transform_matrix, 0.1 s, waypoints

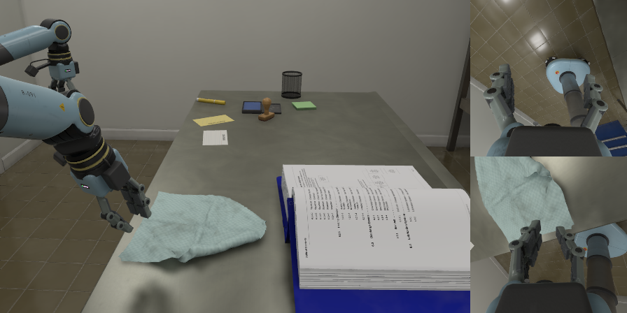R 254 -412 79, 40 -1 -92, -91 -14 -39, 26. L 500 241 93, 0 0 -100, 0 -100 0, 104. Camera -109 -965 478, 69 60 -40, 65 -76 0
right matrix: 0.123 -0.909 0.399 0.254 -0.990 -0.140 -0.014 -0.412 0.069 -0.394 -0.917 0.079; gripper: 0.026
left matrix: 1.000 -0.001 0.000 0.500 -0.001 -1.000 0.001 0.241 0.000 -0.001 -1.000 0.093; gripper: 0.104

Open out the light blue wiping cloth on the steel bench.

right matrix: 0.209 -0.902 0.378 0.267 -0.974 -0.226 0.001 -0.416 0.085 -0.368 -0.926 0.080
left matrix: 1.000 0.000 0.000 0.501 0.000 -1.000 0.000 0.241 0.000 0.000 -1.000 0.093
